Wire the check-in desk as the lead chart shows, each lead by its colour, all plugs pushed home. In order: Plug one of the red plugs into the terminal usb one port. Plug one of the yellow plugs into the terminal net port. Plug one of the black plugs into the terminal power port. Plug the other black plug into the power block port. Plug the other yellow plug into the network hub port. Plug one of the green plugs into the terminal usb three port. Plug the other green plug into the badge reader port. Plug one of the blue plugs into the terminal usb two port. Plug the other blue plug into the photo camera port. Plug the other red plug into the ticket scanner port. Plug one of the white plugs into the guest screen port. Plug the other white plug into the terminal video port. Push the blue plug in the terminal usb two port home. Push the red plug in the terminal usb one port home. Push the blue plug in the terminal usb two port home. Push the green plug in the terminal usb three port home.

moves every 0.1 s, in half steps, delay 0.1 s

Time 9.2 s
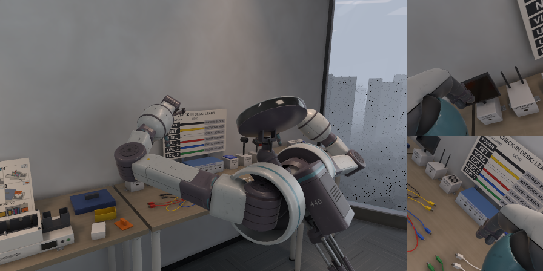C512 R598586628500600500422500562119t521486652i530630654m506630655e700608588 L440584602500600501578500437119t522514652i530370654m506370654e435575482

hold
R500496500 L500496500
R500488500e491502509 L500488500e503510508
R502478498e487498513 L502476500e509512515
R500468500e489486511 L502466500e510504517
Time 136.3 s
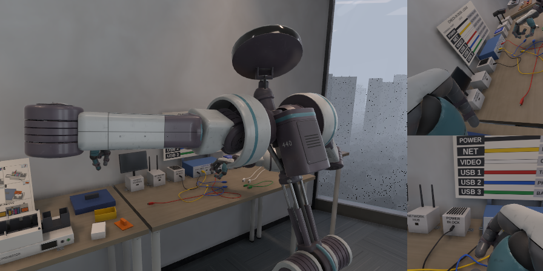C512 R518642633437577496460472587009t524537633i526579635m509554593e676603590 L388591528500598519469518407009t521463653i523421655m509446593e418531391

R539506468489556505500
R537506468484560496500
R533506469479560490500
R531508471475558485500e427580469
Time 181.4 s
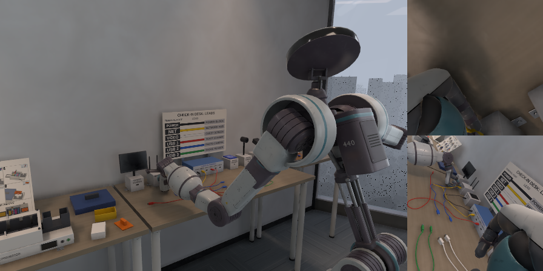C512 R643589666483598507402483507010t524537633i526579635m509554593e752571587 L433651637465517592473404507000t518454652i524429656m509444578e524639511

hold
hold
hold
Rt500496506i498506508
Rt500485516i496523518
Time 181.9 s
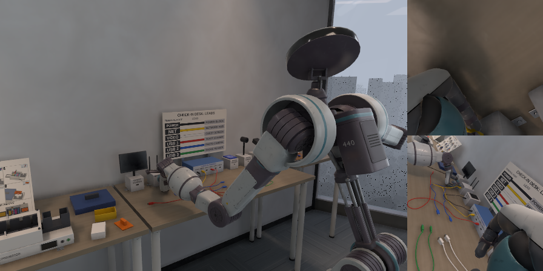C512 R643589666483598507402483507011t524536634i526581637m509554593e752571587 L433651637465516592473404507000t518454652i524429656m509444578e524639511

Rt500466520i496540518
Rt499457513i498540508
Rt498467504i500523500
Rt497482498i500510497
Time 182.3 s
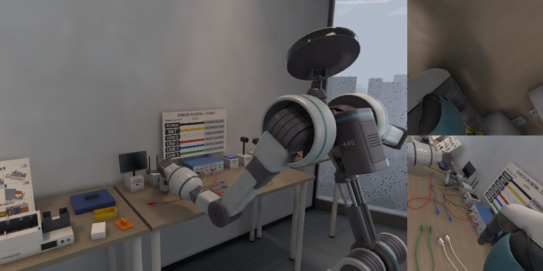C512 R643589666483598507402483507071t524498654i521623655m509554593e752571587 L433651637465516592473404507000t518454652i524429656m509444578e524639511

Rt498493498
hold
hold
hold
hold
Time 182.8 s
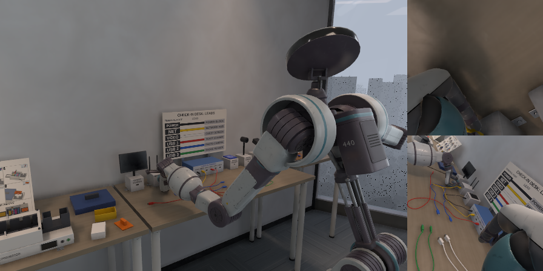C512 R643589666483598507402483507083t522486652i521624654m509554593e752571587 L433651637465516592473404507000t518454652i524429656m509444578e524639511

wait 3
R488510499t500507501i500497500 Lt506472489i506534485m500500501
R473522493496504502500t500510501i500494500 L499498514t505483494i504522491m500501504
R453536487487512505500t500513501i500492500 L499496512t503499499i500502497m500500507
R437548484479520508500t500511500i500492499 Lt503509501i498491499m500502510
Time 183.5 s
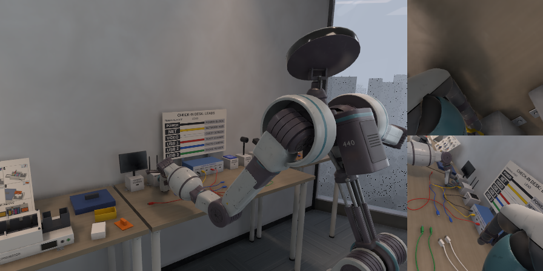C512 R639592664483598505402482510072t522494653i521618656m509554593e752570587 L434651637465516592473404507000t519454652i525429656m509445581e524639511

R430554481473526511500t500511500i500492499 L499494510t503510501i499492499m500501511
R430556479468530515500t500511500i500491500 L500494502t502510502i499493500m499500510
R432554479466534517500t500511500i500490500 L497494486t501509502
R434552481466536517500t500511500i500490500 L495490465t501508502i499500500m499499504
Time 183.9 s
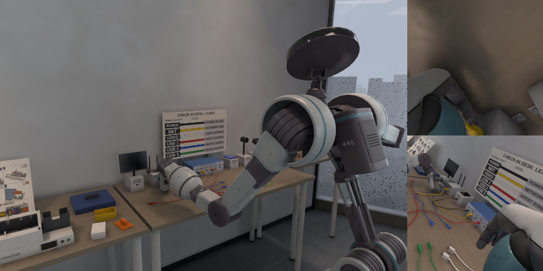C512 R624604659475596488408480533053t522508653i522607655m509554593e750570589 L434650637465516592473404506007t521461653i523420655m508446594e524639511

R436552479466536519500t500511500i500489500 L499472432t500502500i500502500
R438552478464536518500t499511500i500489500 L501450410500502504500t500498500m500500499e500530440
R440552478464536517500t500510500i501489500 L502438418488508521500m501500498e480518438
R442554478464536517500t500509500i501489500 L504436438476516540500m501500497
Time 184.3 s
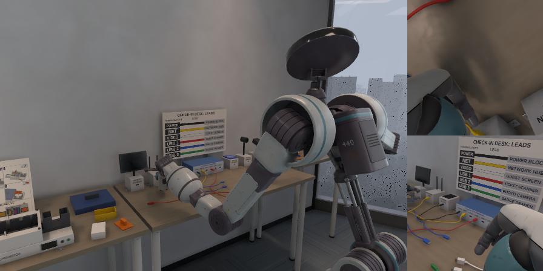C512 R608616654456585470425484564030t521523653i522592655m509554593e746582590 L434641620465517592480403510010t522464654i523421655m508445595e523644500

R442562480466536517500t500509500i501489500 L505442454471522551500
R442570478466534515500t500509500i501493500 L504454458472522556500m500500499
R442574476466532515500t500509500i500495500 L504458458478520558500e491514449
R444578474471530513500t500499500 L503462454482520560500e500518440
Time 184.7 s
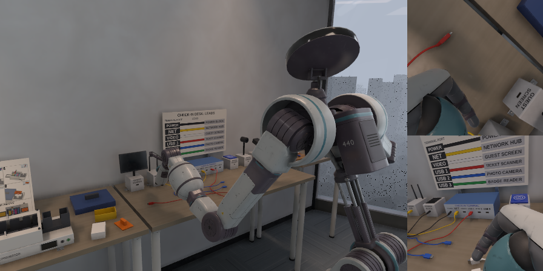C512 R597627649441572463442494581016t521532653i523582655m509554593e742591588 L435631612470523593516406529009t522463654i523421655m509445593e517644490

R456578477479522510500t500502499i501493499m500500498 L505468454486520563500e490516415
R469566485487514507500t500501500i500498500m499500500 L501468454489522565500
R481552488494508501500t500504500 L501474454496524564500
R489534493m500500501 L501476454500526562500e482500378
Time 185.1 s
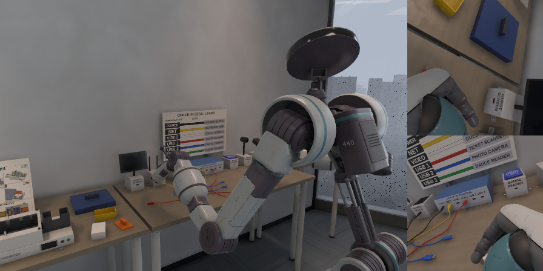C512 R588643645432563462454504589011t521535653i523578655m508554592e735608582 L436623601476520595566432531009t522463654i523421655m509445593e514647468

R496516498i500497499 L501478454502530562500e477488369
Ri500501500 L499478454506532561500e473478367
Rt500501500i500501500 L497480451508536559500e465464368
L497482453508538559500e456450373
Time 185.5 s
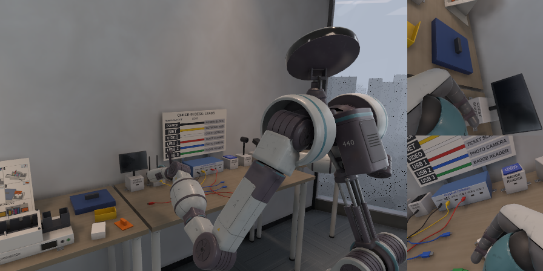C512 R588646645432563463455504589010t521536653i523578655m509554593e735609581 L437618591492511599594469511009t522463654i523421655m509445593e508642440

L495480453509542555500
L495480453507544553500
L492478455505548553500
L494478457501550550500
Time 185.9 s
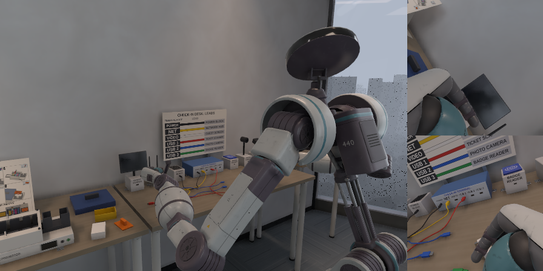C512 R588645645432563463455504589010t522537653i523579655m509554593e735609581 L437613582519510598598509480009t522463654i523421655m509445593e494624418

L492476457497550548500
L492476457495550548500
R500500500 L490474457491550547500e421364482
L492472457487550549500e434376495
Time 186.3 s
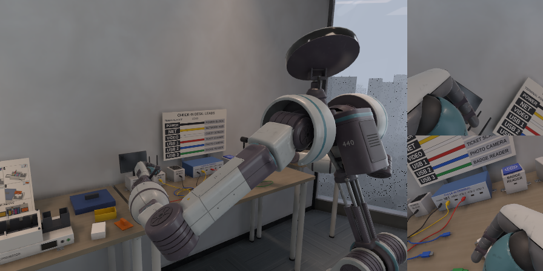C512 R587645645432563463455504589009t522537653i523579655m509554593e735609581 L438609574543523587579537451009t522463654i523421655m509445593e479603410

L494472457483548549500e443384504
L496472457479546548500e453392507
L498470458477544550500
L500468458477540552500
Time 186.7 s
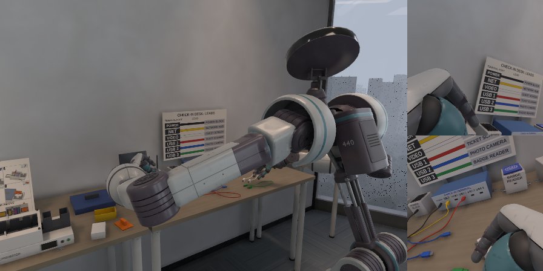C512 R587645645432563463455504589009t522537653i523579655m509554593e735609581 L438605563555556562535552422009t522463654i523421655m509445593e466574410

L500468458475536554500
L504468456474532556500
L505468454474528558500
L507468450474526560500
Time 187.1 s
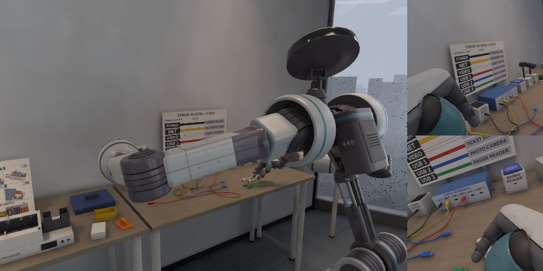C512 R587645645432563463455504589009t522537653i523579655m509554593e735609581 L439600552537585537495542409009t522463654i523421655m509445593e463559409

L509466447476522560500
L512466445480516556500
L510468441486512541500
L506470438492506523500
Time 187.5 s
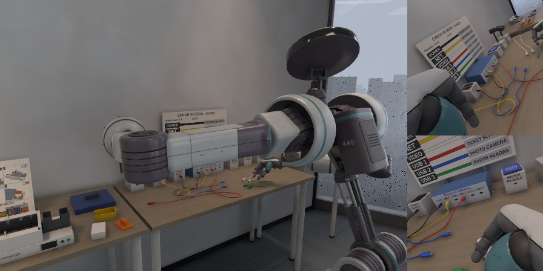C512 R587645645432563463455504589009t522537653i523579655m509554593e735609581 L440595541506597522472523407009t522463654i523421655m509445593e465548403

L503476450
L501484468500502502500
L499496486
L500500496
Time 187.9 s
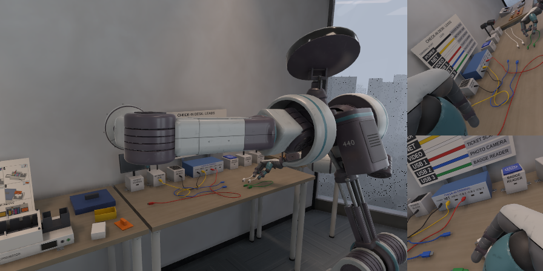C512 R588645645432563463455504589009t522537653i523579655m509554593e735609581 L440590532499598520469518407009t522463654i523421655m509445593e470534394

hold
hold
R488502499
R472508497500502500500
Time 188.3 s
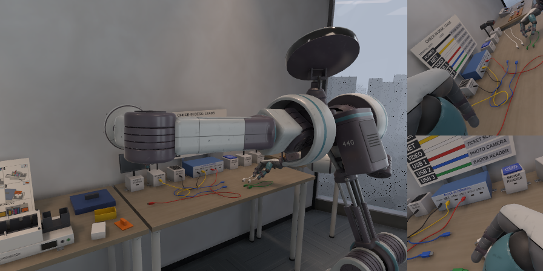C512 R587645645432563463455504589009t522537653i523579655m509554593e735609581 L440590532500598519469518407009t522463654i523421655m509445593e470534394

R450520497502504500500
R436528496502506500500
R442534494
R460536494500502500500
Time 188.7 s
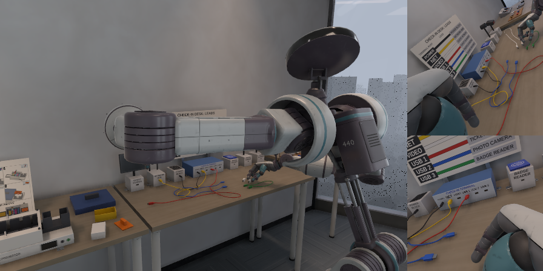C512 R576650644431563465457503590009t522537653i523579655m509554593e726618581 L440590532500598519469518407009t522463654i523421655m509445593e470534394

R479528494
R492520497
hold
R500504498
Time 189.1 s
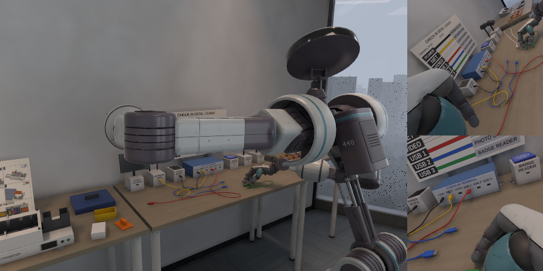C512 R572656643430563465458503590009t522537653i523579655m509554593e720624580 L440590532500598519469518407009t522463654i523421655m509445593e470534394

hold
hold
hold
R500502502
R500504502
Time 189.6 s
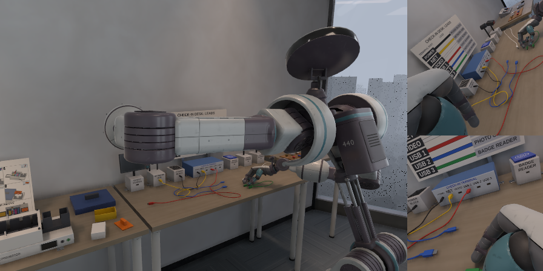C512 R572656643430563465458503591009t522537653i523579655m509554593e720624579 L440590532500598519469518407009t522463654i523421655m509445593e470534394

R500506502
R500508500
R500500500
Rm500501501
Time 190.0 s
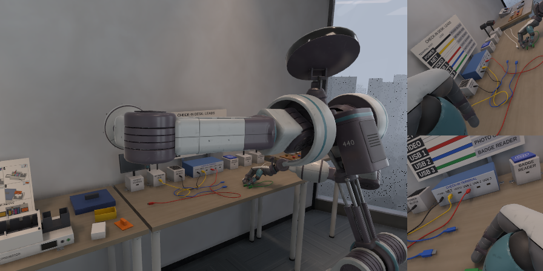C512 R572656643430563466458503591009t522537653i523579655m509554593e720624579 L440590532500598519469518407009t522463654i523421655m509445593e470534394

hold
hold
hold
hold
R496498500m499500500
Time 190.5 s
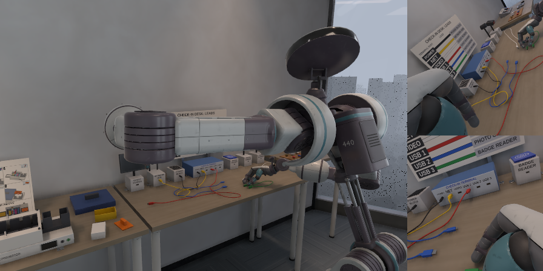C512 R572656643430563466458503591010t522537653i523579655m509555593e720624580 L440590532500598519469518407009t522463654i523421655m509445593e470534394

R492496497
R487496493
R481498488
R481500488m501500500
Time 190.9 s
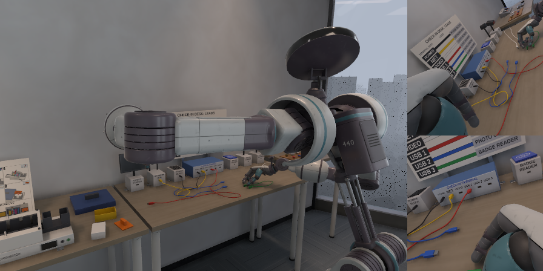C512 R571656643430563465458503591010t522537653i523579655m508555593e719625580 L440590532500598519469518407009t522463654i523421655m509445593e470534394

R485502492
R492502497
hold
hold
